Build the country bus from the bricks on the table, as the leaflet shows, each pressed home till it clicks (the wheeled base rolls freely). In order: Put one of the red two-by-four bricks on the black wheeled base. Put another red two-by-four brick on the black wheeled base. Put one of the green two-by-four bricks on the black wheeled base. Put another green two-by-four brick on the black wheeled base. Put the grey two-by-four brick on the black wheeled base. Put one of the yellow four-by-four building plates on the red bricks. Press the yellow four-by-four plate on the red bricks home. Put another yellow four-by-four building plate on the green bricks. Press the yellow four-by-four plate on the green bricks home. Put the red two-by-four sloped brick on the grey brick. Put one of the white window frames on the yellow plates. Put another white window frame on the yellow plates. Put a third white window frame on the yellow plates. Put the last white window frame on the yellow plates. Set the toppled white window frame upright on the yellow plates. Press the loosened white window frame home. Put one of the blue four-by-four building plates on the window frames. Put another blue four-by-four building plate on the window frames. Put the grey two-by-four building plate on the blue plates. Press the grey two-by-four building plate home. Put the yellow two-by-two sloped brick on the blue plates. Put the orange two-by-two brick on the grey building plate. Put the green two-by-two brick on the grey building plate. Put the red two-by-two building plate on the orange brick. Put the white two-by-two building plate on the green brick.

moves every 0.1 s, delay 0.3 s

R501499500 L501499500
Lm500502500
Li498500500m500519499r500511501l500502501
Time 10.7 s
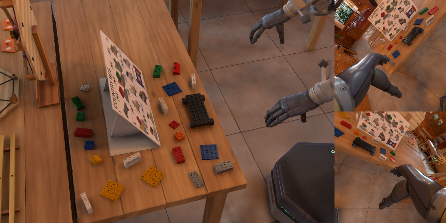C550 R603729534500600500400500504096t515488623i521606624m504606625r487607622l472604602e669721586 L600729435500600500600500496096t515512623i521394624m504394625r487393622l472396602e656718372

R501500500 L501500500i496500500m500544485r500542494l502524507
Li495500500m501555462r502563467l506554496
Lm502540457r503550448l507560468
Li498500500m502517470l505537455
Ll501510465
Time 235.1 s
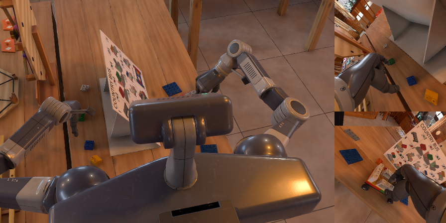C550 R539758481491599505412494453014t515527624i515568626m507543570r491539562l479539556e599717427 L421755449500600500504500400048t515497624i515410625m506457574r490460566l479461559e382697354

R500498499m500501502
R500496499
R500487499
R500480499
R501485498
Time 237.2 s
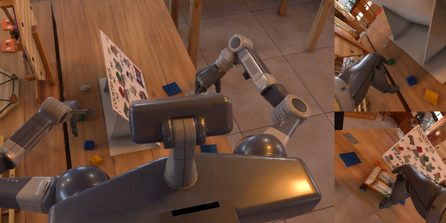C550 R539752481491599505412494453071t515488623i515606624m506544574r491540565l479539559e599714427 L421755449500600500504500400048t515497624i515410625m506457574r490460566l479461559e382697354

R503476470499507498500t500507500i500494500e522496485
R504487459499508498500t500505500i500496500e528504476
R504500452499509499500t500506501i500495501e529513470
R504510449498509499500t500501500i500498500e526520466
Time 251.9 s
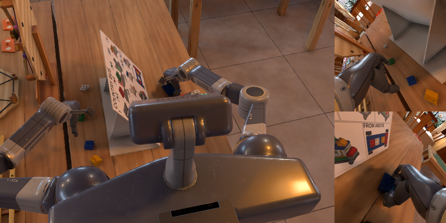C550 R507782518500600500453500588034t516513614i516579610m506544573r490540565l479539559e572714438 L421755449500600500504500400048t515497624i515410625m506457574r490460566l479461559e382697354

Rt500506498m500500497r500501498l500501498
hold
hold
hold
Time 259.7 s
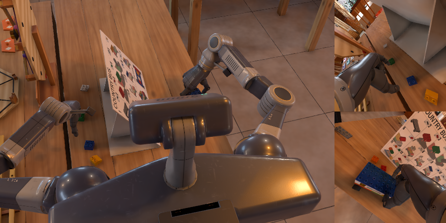C550 R530758485508600503410509457037t515510614i516578607m506545563r489543556l478542551e588710434 L421755449500600500504500400048t515497624i515410625m506457574r490460566l479461559e382697354

R500494498t502500502r500498505l500500504
Rt501500500m500501504r500500504l500500502
Rt501499500r500501503l500500502
R500498498t498501498i500497496m500500502r500500503l501499503
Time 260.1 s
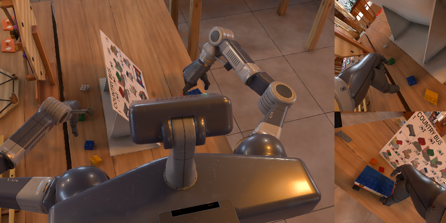C550 R530751485508600504410509457049t517503624i515591625m506543569r490541560l478540554e588707435 L421755449500600500504500400048t515497624i515410625m506457574r490460566l479461559e382697354

R500492494t499507493i501488482
R501485488t499512484i501489483
R501482475500500501500t500510485i501495490e517497493
R500482462t499502492i500499497e525501487
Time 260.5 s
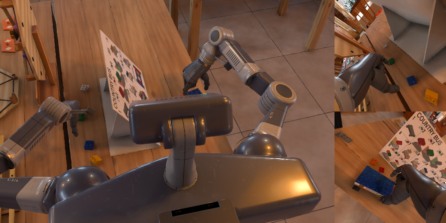C550 R530750485508600503410509457045t517505623i515586623m506543574r490541565l479539559e589707434 L421755449500600500504500400048t515497624i515410625m506457574r490460566l479461559e382697354

R500485453499500501500t499502496i500498499e527504484
R500487448i500499499e527505482
R500490446499500501500t500502498e526506481
R500492446499500502500e523508481
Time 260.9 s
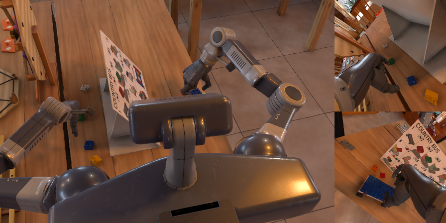C550 R530744475508600504410509457030t516516609i516577608m506543574r490540566l479539560e596706431 L421755449500600500504500400048t515497624i515410625m506457574r490460566l479461559e382697354

R500495446498500502500e520511481
R500498446e518512481
R500503446499500502500e516513480
R500508446e515514479
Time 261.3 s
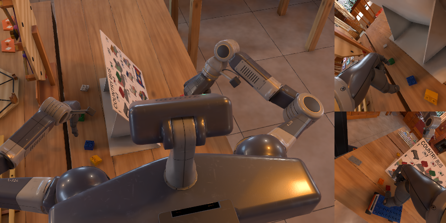C550 R529739452506600503410507456027t516518606i516576608m506543574r490540566l479539560e607709423 L421755449500600500504500400048t515497624i515410625m506457574r490460566l479461559e382697354

R500516449498500501500e513517479
R500525454498500501500e511521477
R500535463499500502500e509527473
R500542470499500502500e507529471
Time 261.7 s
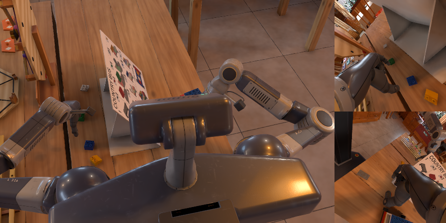C550 R529740429504600503410505457027t516518606i516576608m506543574r490540566l479539560e615714414 L421755449500600500504500400048t515497624i515410625m506457574r490460566l479461559e382697354

R500547478e504529471
R500549485499500501500e502526472
R500546491500499502500e501521474
R501541495
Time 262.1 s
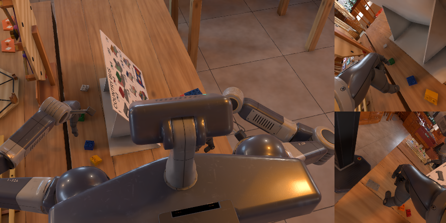C550 R529755412502600501410502457027t516518606i516576608m506543574r490540566l479539560e619725402 L421755449500600500504500400048t515497624i515410625m506457574r490460566l479461559e383697354

R501531498500500501500
R501520499
R501509500
R500502499
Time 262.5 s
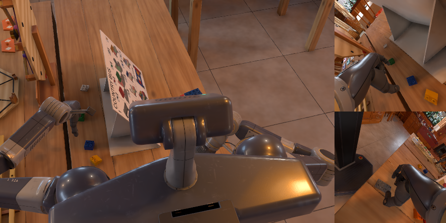C550 R529775408500600500410500456027t516518606i516576608m506543574r490540566l479539560e619735391 L421755449500600500504500400048t515497624i515410625m506457574r490460566l479461559e383697354

hold
hold
R501504499t501504500i501496500
R501508498500501499500t502512500i502488500
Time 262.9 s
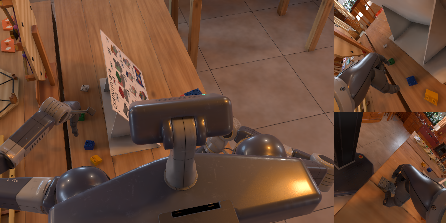C550 R529781408499600500410499456027t516518606i516576608m506543574r490540566l479539560e619736388 L421755449500600500504500400048t515497624i515410625m506457574r490460566l479461559e383697354

R501508499i501488500
Rt501508500i501489500
R500502500t499500500i500498499
Rt499501497i501493496m500500498r500500498l500500498
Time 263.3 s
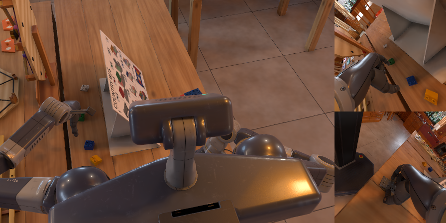C550 R529783407500600500410500457016t517525607i517569608m506543574r490540566l479539560e619737388 L421755449500600500504500400048t515497624i515410625m506457574r490460566l479461559e383697354

R501502500t500507496i502489494m500500497r500500497
Rt500510496i502488495m500500497r500500497l501500497
Rt501511496i503486495m500500497r500500497
Rt501513495i503485494m500500497r500500497l501501498
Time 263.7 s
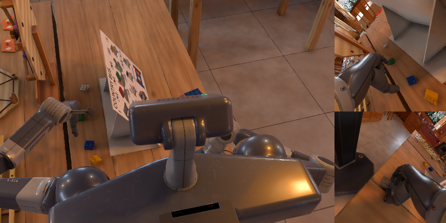C550 R529784407500600500410500457016t517524606i517567607m506543573r490540565l479539558e619737388 L421755449500600500504500400048t515497624i515410625m506457574r490460566l479461559e383697354

R501498499m500500497r500500497l501500498
R501494499m500500497r500500497l500500498
R501487500
R501480500m500500497r500501497l500500498
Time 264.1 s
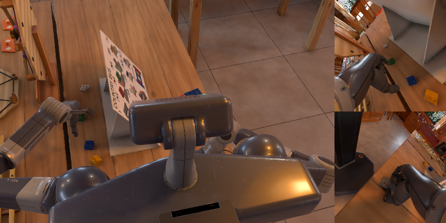C550 R529783407500600500410500457015t518524607i518566608m506543569r490540561l479540556e619737388 L421755449500600500504500400048t515497624i515410625m506457574r490460566l479461559e383697354

R500470503
R500462508m500500497r500501498l500501498
R502459517500499500500e499482525
R503459526e498478529
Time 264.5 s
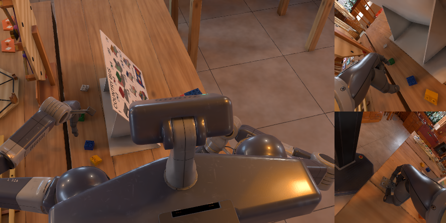C550 R529777408500600500410500457015t518525607i519566608m506543566r490541558l479540553e619736389 L421755449500600500504500400048t515497624i515410625m506457574r490460566l479461559e383697354

R503463534500499500500m500502499r500501499l500501499e495478530
R503469540e492480529
R504475544e491482526
R504480547500499501500r499501499l500501500e489483525
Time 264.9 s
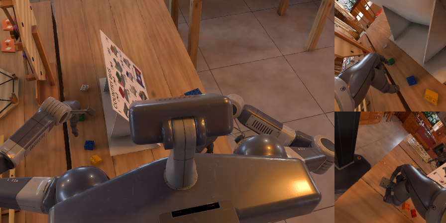C550 R530759417500600500410500456015t518525607i519566608m506544563r490541557l478541552e619729399 L421755449500600500504500400048t515497624i515410625m506457574r490460566l479461559e383697354

R504484548e487482525
R505487549
R505490549
R505493550501499499500
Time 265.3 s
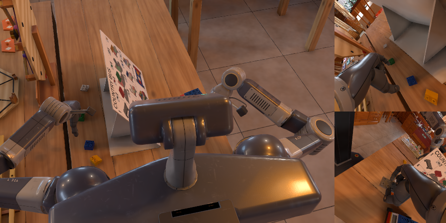C550 R531749437499600500411499455016t518525607i519566608m506545563r490542556l478542551e615720410 L421755449500600500504500400048t515497624i515410625m506457574r490460566l479461559e383697354

R505498550e478487523
R504504548500499500500e477488521
R504513539e479493517
R503520528
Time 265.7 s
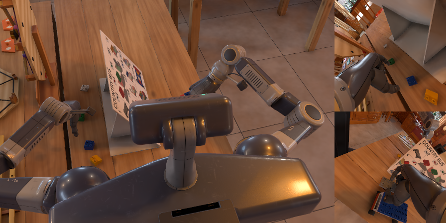C550 R533745459500600500411500454016t518525607i519566608m506545563r490543556l478542551e608715421 L421755449500600500504500400048t515497624i515410625m506457574r490460566l479461559e382697354

R502520515
R501516505
R501509500
R501503499501500500500
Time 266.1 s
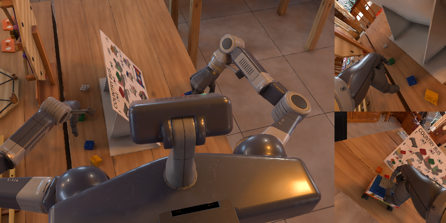C550 R535751475499600499412499453016t518525607i519566608m506545563r490543556l478542551e599712428 L421755449500600500504500400048t515497624i515410625m506457574r490460566l479461559e382697354

hold
hold
R500501499497500498500
R499501499494501496500
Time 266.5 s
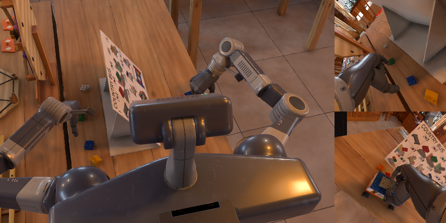C550 R535755475499600500412499453016t518525607i519566608m506545563r490543556l478542551e598714428 L421755449500600500504500400048t515497624i515410625m506457574r490460566l479461559e382697354

R499501499493501495500
R499501498494501495500
R500501498496501497500
R500501499
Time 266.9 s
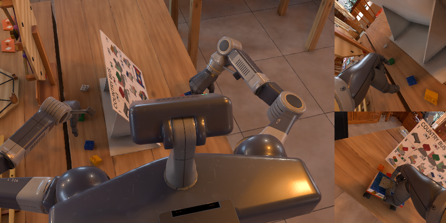C550 R535755475503600494411500454016t518525607i519566608m506545563r490543556l478542551e596713430 L421755449500600500504500400048t515497624i515410625m506457574r490460566l479461559e382697354

R500501499
R500501499
R501502499t501513493
R501504499
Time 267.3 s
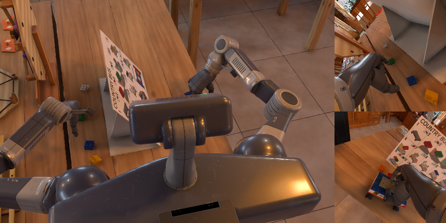C550 R535756475507599489411501455016t518525607i519566608m506545563r490543556l478542551e593712431 L421755449500600500504500400048t515497624i515410625m506457574r490460566l479461559e382697354

R501505499
R500508499
R500509499
R500511499
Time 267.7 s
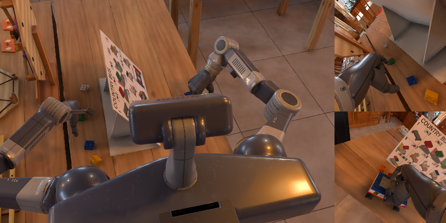C550 R535757475507599489411501455016t518525607i519566608m506545563r490543556l478542551e593713431 L421755449500600500504500400048t515497624i515410625m506457574r490460566l479461559e382697354

R500511499500500499500t500512495i502484493
R500509499500500498500
R500508499500500498500
hold
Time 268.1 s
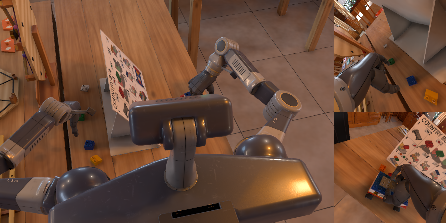C550 R535758475506599489411501455016t519525606i519567607m506545563r490543556l478542551e593713431 L421755449500600500504500400048t515497624i515410625m506457574r490460566l479461559e383697354

hold
R501504499t499510497i500488496
R501501499t500503499i500496499
R500500499t500499500i500501500e501496500
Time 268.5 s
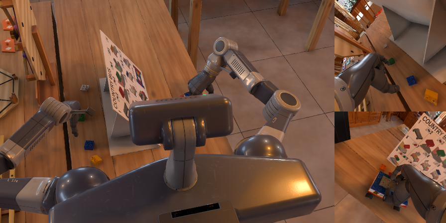C550 R535758475508599489411502455016t519524606i520566607m506545563r490543556l478542551e592713432 L421755449500600500504500400048t515497624i515410625m506457574r490460566l479461559e383697354

Rt501497500i501502500
R501500498t500496500i500504500
R501499498t499495500i500505500
R500497499t498496500i498508500m500499505r500499504l501498503
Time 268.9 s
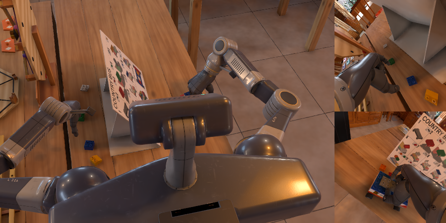C550 R535758475508599489411503455017t519524607i519567607m506545563r490543556l478542551e593712432 L421755449500600500504500400048t515497624i515410625m506457574r490460566l479461559e382697354

R500494499i498506500m500498507r500499503l500499503
R500491499i498503500m500498507r500498506l500499504
R501490499501500500500t499500500m500500506r500499504
R505493501504500498500m500500504l501498504
